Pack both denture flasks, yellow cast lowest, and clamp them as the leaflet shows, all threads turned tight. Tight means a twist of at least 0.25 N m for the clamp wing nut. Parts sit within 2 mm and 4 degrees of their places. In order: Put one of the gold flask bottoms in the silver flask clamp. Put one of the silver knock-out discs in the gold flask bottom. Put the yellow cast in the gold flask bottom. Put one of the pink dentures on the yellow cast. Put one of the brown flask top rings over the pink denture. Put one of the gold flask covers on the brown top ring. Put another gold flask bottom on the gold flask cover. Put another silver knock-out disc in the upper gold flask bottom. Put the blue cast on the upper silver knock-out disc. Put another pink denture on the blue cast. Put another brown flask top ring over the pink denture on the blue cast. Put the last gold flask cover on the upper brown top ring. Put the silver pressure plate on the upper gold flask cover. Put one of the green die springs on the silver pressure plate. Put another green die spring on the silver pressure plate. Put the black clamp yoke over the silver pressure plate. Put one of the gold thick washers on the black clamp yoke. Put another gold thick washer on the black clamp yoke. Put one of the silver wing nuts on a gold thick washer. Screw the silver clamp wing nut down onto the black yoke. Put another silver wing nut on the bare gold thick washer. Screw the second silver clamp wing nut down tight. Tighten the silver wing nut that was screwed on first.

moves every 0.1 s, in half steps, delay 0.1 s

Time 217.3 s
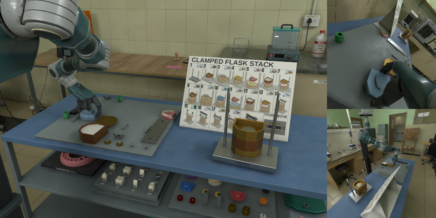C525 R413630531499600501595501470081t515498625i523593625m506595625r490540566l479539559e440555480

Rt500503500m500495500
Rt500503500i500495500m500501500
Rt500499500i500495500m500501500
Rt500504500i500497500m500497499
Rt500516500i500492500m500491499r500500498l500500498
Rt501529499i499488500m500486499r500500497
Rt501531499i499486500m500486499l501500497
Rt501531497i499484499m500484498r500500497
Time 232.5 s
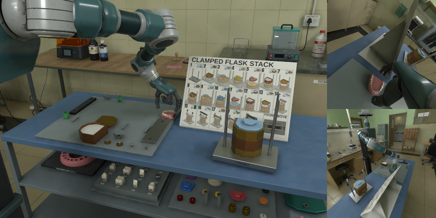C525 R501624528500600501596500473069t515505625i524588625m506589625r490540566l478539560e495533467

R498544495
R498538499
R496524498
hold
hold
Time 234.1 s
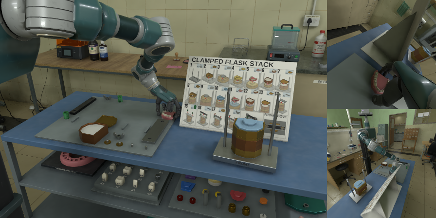C525 R501633528499600500596501474064t515509625i524586626m506588626r490540566l478539560e493538467

Rm500499500
Rt500504500
hold
Rt500504500
Rt500504500
hold
Rt500504500
hold
Rt500504500
hold
hold
Rt500504500
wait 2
Rt500502500i500499500
Rt501509499i500495500m500495499r500500498l500500498
Rt501515498i499492500m500492499r500500497l501500497
Rt501517498i499491500m500491499
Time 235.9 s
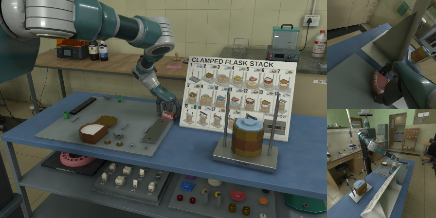C525 R501633528499600500596502474056t515515624i524585626m506587625r490540565l478539559e493538467

Rt501515497i499490499m500489498r500500497l501501497
Ri499489499r500500497
Rl500500498
Rr500500497l500500498
Rl500500498
hold
Rr500501497l500501498
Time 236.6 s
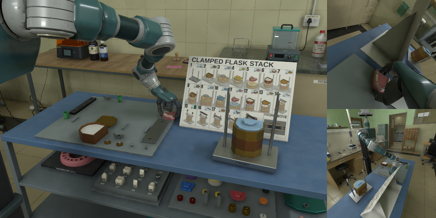C525 R501633528499600500596501473051t515519624i524584625m506586625r490540559l479540553e493538467

hold
hold
R490476502e502482505
R483452503r499501499l500501499e509468504
R469422510e510454507
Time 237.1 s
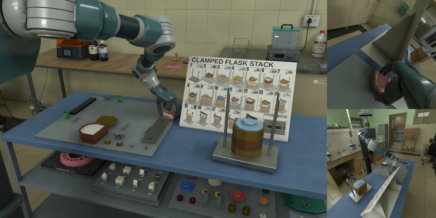C525 R500630528499600500596501474051t515518624i523584625m506584625r490541557l478541552e493537467

R461406508499500497500e508452506
R467390509t502515498r500502499e513442502
R480386504e518442495
R492384503e520440490
R496382500e517438488
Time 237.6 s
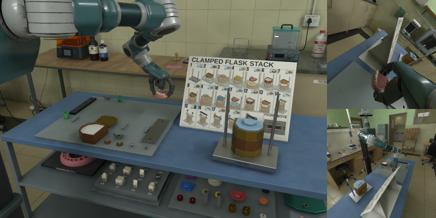C525 R494606530500600500597500474051t516517624i523583625m506583625r490543556l478542551e497524468

R496382498e517440488
R496382498e513442486
R496386498e507444490
R498382499
R503384495497498501500m500494500
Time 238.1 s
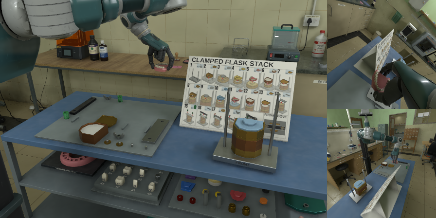C525 R494576530500600500597500474051t516517624i523583625m506583625r490543556l478542551e501508464

R509388485499494502500e510430474
R529410463500482500500e531434444
R551436440500472500500e551454416
R565468423498464499500e566486394
R572486419500462500500e565500382
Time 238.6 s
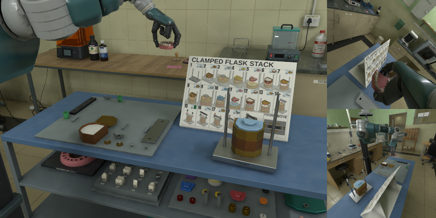C525 R501554522500600500599500488051t516517624i523583625m506583625r490543556l478542551e507494452

R570498418500460500500
R567502419499460502500
R567500419498460499500
R568498417498460499500
R568498417500460500500
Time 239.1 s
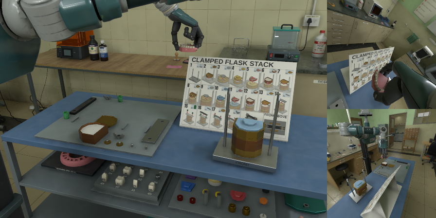C525 R519554502500600500597500523051t516517624i523583625m506583625r490543556l478542551e521497421

R570498418500460500500
R570500418500460500500
R570500418500460500500t500516498i500491500m500493499
R567500419500460500500
R568500417500460500500
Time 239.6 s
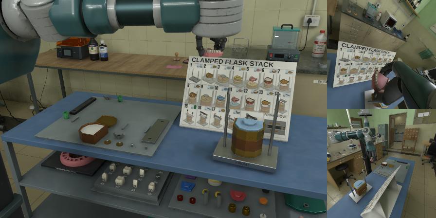C525 R537554481500600500584500555051t515518624i524583625m506583625r490543556l478542551e522512387

R569498420500460500500
R570498418500460500500
R567498419500458500500e469544443
R567502419500458500500e473540459
R565514423500460500500e479530470
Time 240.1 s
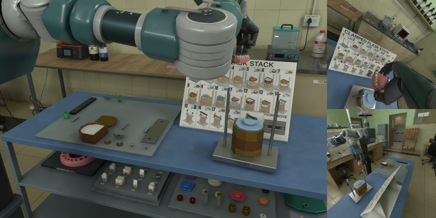C525 R555554461500600500560500580051t514517625i524583626m506584625r490543556l478542551e514524367

R557534432500466500500t502516497e483522479
R535568454500478500500
R513594482
R500608496499498497500
R496606500e493510492
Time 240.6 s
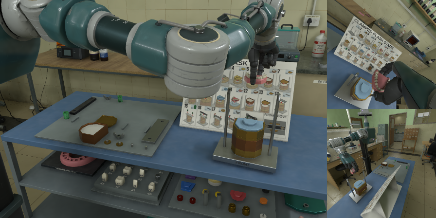C525 R566569449499600500543500590051t515518624i524583626m506584625r490543556l478542551e510530361

R496604498501500498500e495516497
R496600498
R496588498501500498500
R496568500t503516497m499493499
R496538500
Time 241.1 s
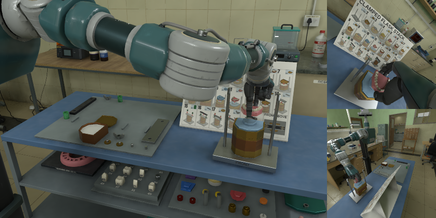C525 R566594449501600500542500591051t515518624i524583626m506584625r490543556l478542551e509531361

hold
hold
hold
hold
R497510501503498499500
R499520502
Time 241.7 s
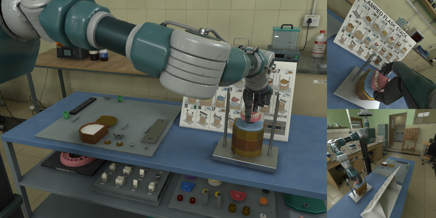C525 R565597449501600500543499590051t516518624i524583626m506583625r490543556l478542551e510531361

R499522502
R497516501
R496512500e507490508
R496510500e507486508
R496506498
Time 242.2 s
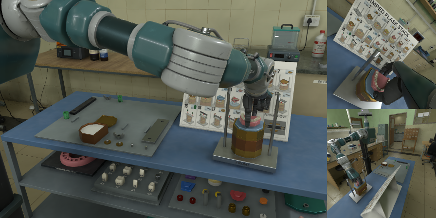C525 R566602450501600502542498591051t516518624i524583626m506584625r490543556l478542551e510530363

hold
hold
Rt500515497i499491499m500493499
hold
Rt500508499i499495500m500496500
Rt501500500i500500501m499500500
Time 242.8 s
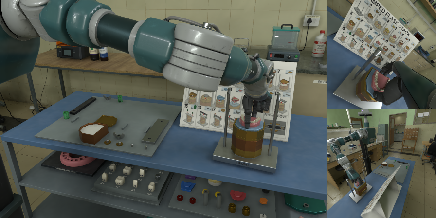C525 R566602450501600501542498591051t516518624i524583626m506584625r490543556l478542551e511529363

Rt500499500i500501500m500501500
Rt500498500i500501500m500502500
Rt500498500i500502500m500502500
Rt500497500i500503500m500503500
Rt500489500i500505500m500506500r500498504l501498502
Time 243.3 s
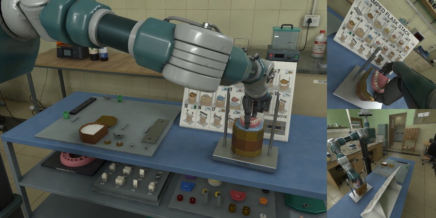C525 R566602450501600502542498591055t516516624i524586626m506586625r490543556l478542551e511529363

Rt499487500i500503500m500507500l500499503
Rt499490500i500500499m500504500r500498507l501498505
Rt499498500i500498500m500498500r500500504l500499503
Rm500495500r500500503l501498503
Ri500499500r500500502l501499503
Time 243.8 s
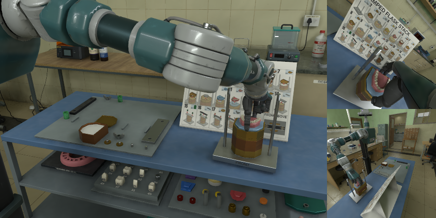C525 R566603450501600501542498591070t515505624i524588626m506590625r490541562l478540556e511529363

R496492500r500500502
R497478501r500500502l500500502e504488502
R497462501r500500502e504480500
R495452502497500501500l500500501e500486496
R496460500r500499501
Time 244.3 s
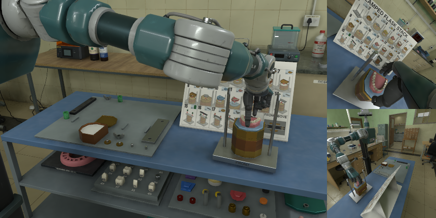C525 R566598450501600501542498591067t515506624i524587625m506587625r490541565l479539559e511527362

R497476501
hold
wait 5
R496500500
hold
hold
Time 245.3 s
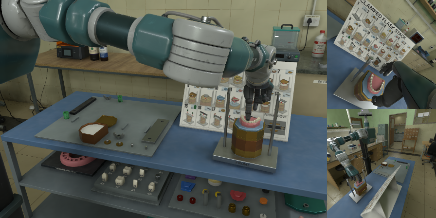C525 R566594450501600500542500591067t515506624i524587625m506587625r490540566l479539559e511527362

hold
R496464500t500495500i500506500m501506500
R496430500t500489500i500512500m501512500
R496398500t500485499i500516499m500516500
R492390503499498502500t500487499m500513500e497502496
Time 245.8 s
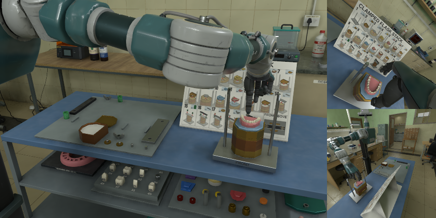C525 R565585450501600500542499591082t515499625i524596626m507595626r490540566l479539559e510526361

R470400517499488502500i500506499
R440422534500478500500
R413456548500470500500
R399482554500466500500
R392498555499462502500e510496516
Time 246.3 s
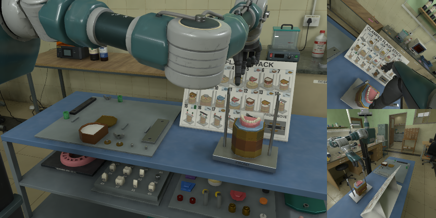C525 R553566457501600500527499596096t515489623i524605624m506605626r490540566l479539559e510526361

R391502553499462502500e511498519
R390506550502462501500e512496521
R389514547502462501500e514488522
R390526541500464500500e515488525
R390536536499464502500
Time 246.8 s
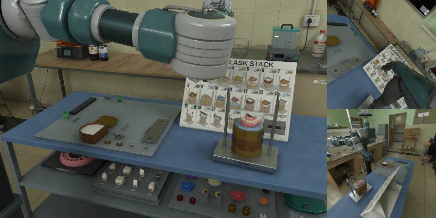C525 R526569470501600500494500600096t515489623i524605624m506605626r490540566l479539559e513524365

R392546531499464502500
R394550527502464501500
R394552527502466501500
R392550527502466501500
R392552527500466500500
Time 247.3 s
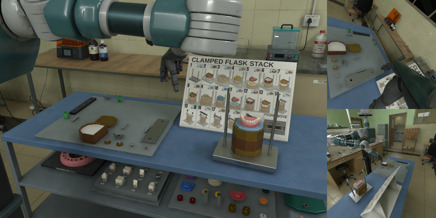C525 R500580478500600500465500594096t515489623i524605624m506605626r490540566l479539559e518519375

R393552525500466500500
R392552522500466500500
R390550517502464501500
R388550511502464501500
R389550505500466500500
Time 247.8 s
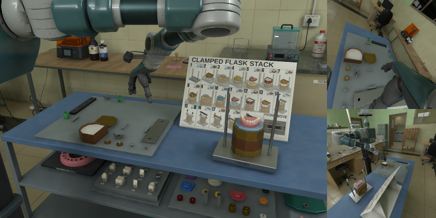C525 R473594484500600500438500578096t515489623i524605624m506605626r490540566l479539559e524513397

R388550502500466500500
R388550502502466501500
R388550502502466501500
R389550501500466500500
R389550501500466500500
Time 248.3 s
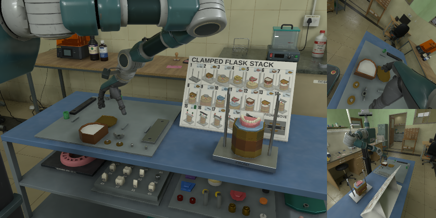C525 R446606485500600500418500557096t515489623i524605624m506605626r490540566l479539559e522517425

R394550501502468501500
R418550501501476503500
R447548499501484503500
R477532498
hold
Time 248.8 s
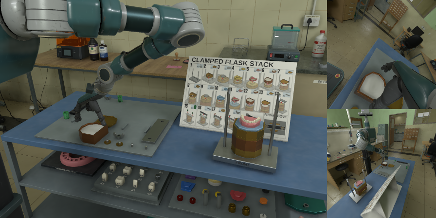C525 R426619486499600500407499538096t515489623i524605624m506605626r490540566l479539559e512528447

hold
hold
hold
R498514499502500501500
R498526499
R497534496
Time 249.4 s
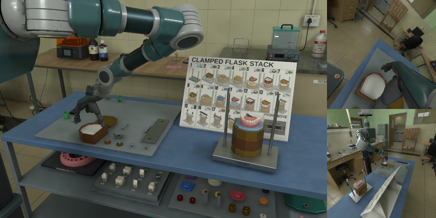C525 R426620486499600501407498538096t515489623i524605624m506605626r490540566l479539559e512530447

R496532498
R496532498
R496528498
R496518498
hold
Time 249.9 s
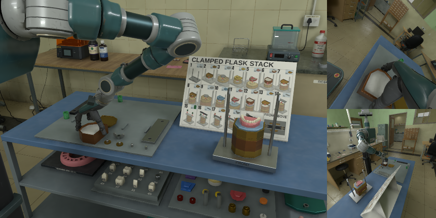C525 R426628486498600501407498537096t515489623i524605624m506605626r490540566l479539559e510535448

hold
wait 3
R499500497
hold
hold
hold
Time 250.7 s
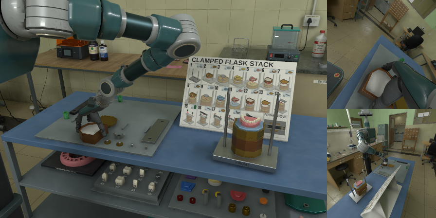C525 R426629485498600501407498538096t515488623i524605624m506605626r490540566l479539559e510535448

Rt500509501i500492501m500496500
hold
Rt500508501m500496500
Rt500500501i499500500m500496500
Rt500499500i500501500m500496500
Rm500496500
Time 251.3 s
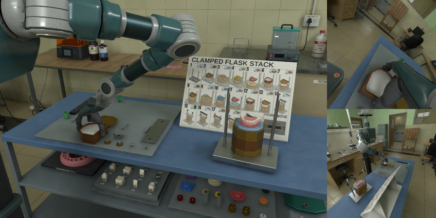C525 R426629485498600501407498538089t515495624i524598625m506601626r490540566l479539559e510535448

Rt500501500m500496500
Rt500499500m500496500
Rm500496500
Rt500516502i499493501m500495500r500500499
Rt501531502i499486502m500489500r500500497l500501498
Rt502542499i499481502m500482499l501500497
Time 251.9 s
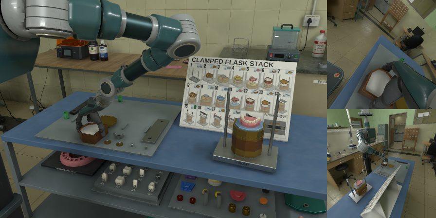C525 R426629485498600501407498538085t515496625i524596626m506596625r490540565l479539559e510535448

Ri499482501m500481498r500500497
Ri499481501m500480498r500500497l501501498
Rt501536498l501500498
Rr500500497l500500498
Rr500500497l500500498
hold
Rr500501498l500501498
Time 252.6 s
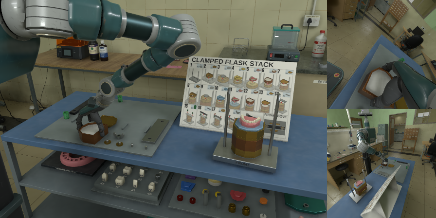C525 R426629485498600501407498538081t515499625i524595626m506596625r490540560l479539554e510535448

hold
hold
R496474498i498482501r499501498l500501499
R498448499
R504420500501508498500
R514412498499518497500t502536498r500502499l500501499
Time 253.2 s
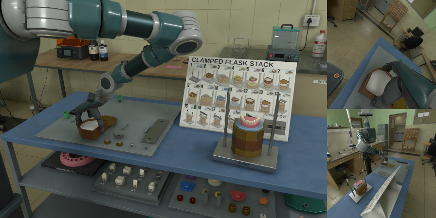C525 R427623486498600501407498538081t515500625i524595626m506596625r490541556l478541552e511533447

R526426497499528497500
R537450497498536499500
R541470497500540500500
R543474498500542500500
R541476497501542498500
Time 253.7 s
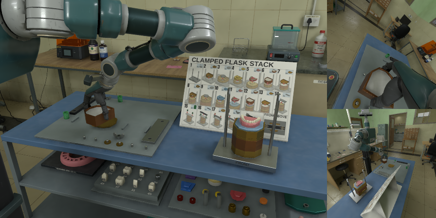C525 R435610485499600501421499562081t515500625i524595626m506596625r490543556l478542551e518529433

R541476497501542498500
R541476497501540498500
R541476497500540500500
R541476497500540500500
R541474497500542500500
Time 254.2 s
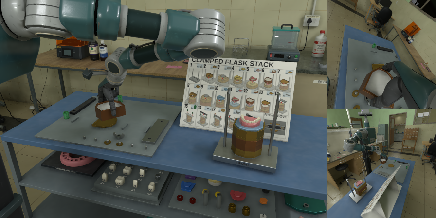C525 R447604485499600500448499586081t515500625i524595626m506596625r490543556l478542551e522530418

R543474498501542498500
R541474497501540498500
R541476497501540498500
R541476497500540500500e500484476
R543476498500542500500
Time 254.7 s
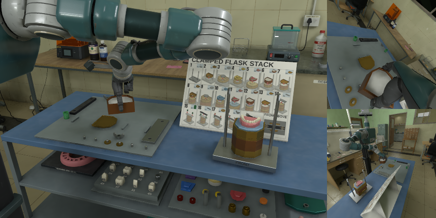C525 R458599484500600501482499598081t515500625i524595626m506596625r490543556l478542551e523528409

R543474498501540498500
R541474497499540497500
R541474497498540499500
R541474497500542500500
R542474495501542498500
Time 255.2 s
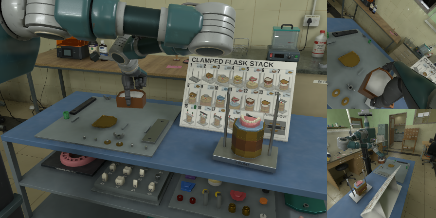C525 R469593484500600500517500598081t515500625i524595626m506596625r490543556l478542551e523525404

R540474495501540498500
R540474495500540500500
R541474493498542499500
R542474491499542497500t500535498i498481501
R540474490499540497500
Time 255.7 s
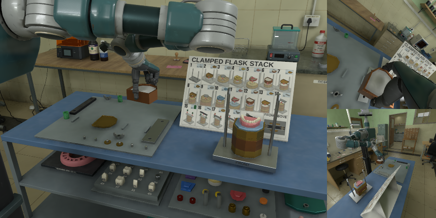C525 R480588483500600500551500586081t515500625i524595626m506596625r490543556l478542551e523523402

R538474489501540498500
R538474489500542500500
R538474489500542500500
R539474488498540499500
R539474488499540497500
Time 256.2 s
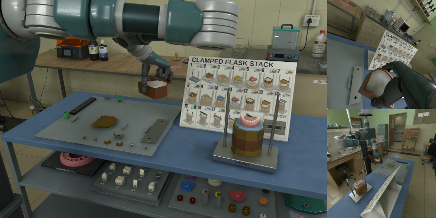C525 R491582480500600501578500562081t514500625i524595626m506596625r490543556l478542551e524522401

R539474488501540498500
R539474488500542500500e500488500
R539474488500542500500e500488500
R535476488498538499500e502488501
R521482492498524499500
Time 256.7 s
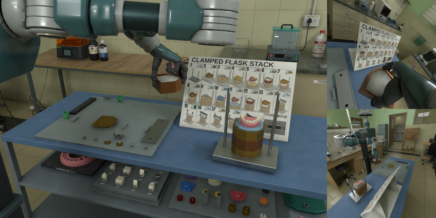C525 R502577477500600501595500531081t514500625i524595626m506596625r490543556l478542551e524520401

hold
hold
hold
hold
R514488493501516498500t502535498
R529480490501532498500
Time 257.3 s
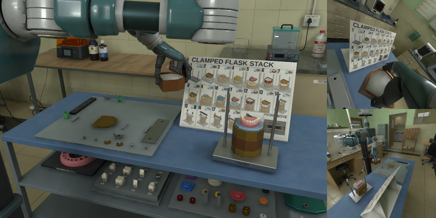C525 R504576477500600500597500524081t514500625i524595626m506596625r490543556l478542551e524519402

R539474488500542500500
R539474488500542500500
R539472488500540500500
R539472488500540500500
R539474488500542500500
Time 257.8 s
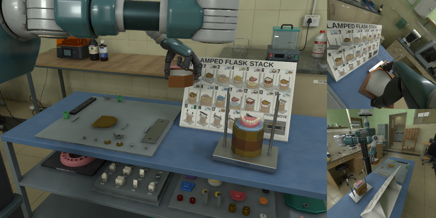C525 R513571474500600500600500492081t515500625i524595626m506596625r490543556l478542551e524518402

R539476488499542497500
R538476485499540497500e502484505
R538478485498540499500
R539478483500542500500
R537482482500542500500
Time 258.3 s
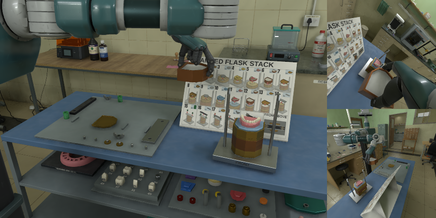C525 R524566471500600500591500458081t515500625i524595626m506596625r490543556l478542551e524516404

R537484482501540498500e497460501
R537488482501540498500e497464505
R537490482501540498500e498474504
R538492480500542500500e498484508
R538494480498542499500e498482508
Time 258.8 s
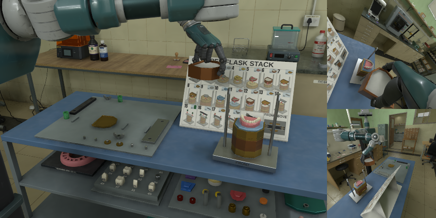C525 R534564467500600500570500428081t515500625i524595626m506596625r490543556l478542551e524507404

R538494480499540497500e498484508
R536494480501540498500e498486508
R535494477500540500500e499492506
R535494477500540500500e499492511
R536494480501540498500e499492511
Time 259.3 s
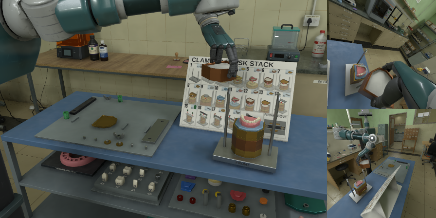C525 R545564462500600499540500408081t515500625i524595626m506596625r490543556l478542551e523504406

R536494480501540498500e498490513
R537494478501542498500e498494513
R535494477501542498500e499496515
R535494477500540500500e499496517
R535494477500540500500e499496522
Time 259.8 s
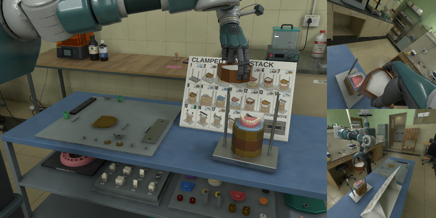C525 R555564457500600500505500400081t515500625i524595626m506596625r490543556l478542551e523502408

R535496477501540498500e499498522
R535500477501540498500
R533512476501538498500
R526540482500532500500
R518570486501524498500
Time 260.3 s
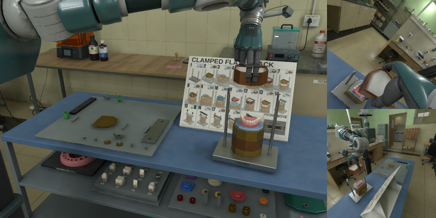C525 R565565452500600500470500405081t515500625i524595626m506596625r490543556l478542551e523502412

R508590493
R500596496
R495586497
R495568497
R495536496
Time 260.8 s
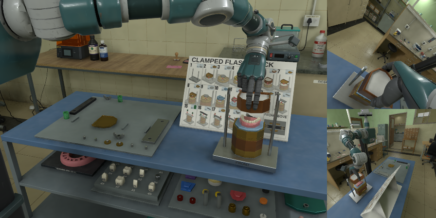C525 R568587450500600500460500408081t515500625i524595626m505596625r490543556l478542551e523511419

hold
hold
hold
hold
hold
